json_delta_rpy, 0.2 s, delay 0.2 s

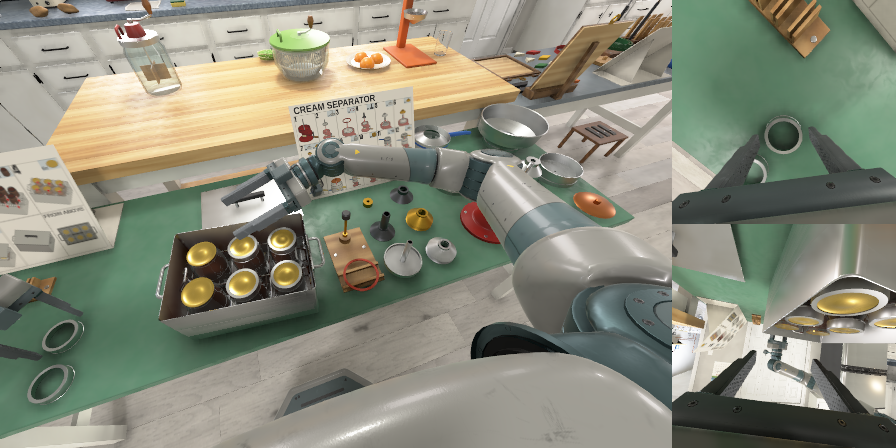R 543 78 211, -17 95 -26, -98 -18 0, 100. L 484 542 33, 0 0 -100, 79 -61 0, 90. Base. Camera 126 -22 652, 58 -20 -79, -32 -95 0

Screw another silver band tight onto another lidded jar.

{}
